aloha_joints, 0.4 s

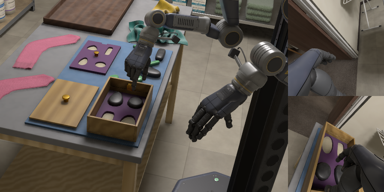R joints 19 -7 -9 105 28 -75 -53, 395 -162 112, 0 0 -100, 76 65 0, 42, tips 15 8 124, 15 86 125, 6 43 74, -10 40 66, -21 40 59. L joints 96 40 -76 123 43 -86 6, 397 334 284, 0 0 -100, -100 0 0, 96, tips 15 12 123, 21 -106 124, 4 -106 125, -13 -107 122, -28 -104 102. Torso joints 731. Base. Camera 961 1121 1025, -34 -75 -57, -93 36 8
[1.672, 0.693, -1.334, 2.144, 0.753, -1.504, 0.112, 1.00, 0.015, 0.012, 0.123, 0.021, -0.106, 0.124, 0.004, -0.106, 0.125, -0.013, -0.107, 0.122, -0.028, -0.104, 0.102, 0.330, -0.120, -0.151, 1.832, 0.492, -1.301, -0.926, 0.44, 0.015, 0.008, 0.124, 0.015, 0.086, 0.125, 0.006, 0.043, 0.074, -0.010, 0.040, 0.066, -0.021, 0.040, 0.059, 0.731, 0.000, 0.000, 0.000]

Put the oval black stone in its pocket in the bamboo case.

[1.668, 0.696, -1.330, 2.144, 0.756, -1.507, 0.115, 1.00, 0.015, 0.012, 0.123, 0.021, -0.106, 0.124, 0.004, -0.106, 0.125, -0.013, -0.107, 0.122, -0.028, -0.104, 0.102, 0.562, -0.149, -0.017, 1.991, 0.611, -1.613, -1.171, 0.44, 0.015, 0.007, 0.124, 0.015, 0.087, 0.125, 0.006, 0.043, 0.073, -0.010, 0.040, 0.066, -0.021, 0.040, 0.059, 0.730, 0.000, 0.000, 0.000]
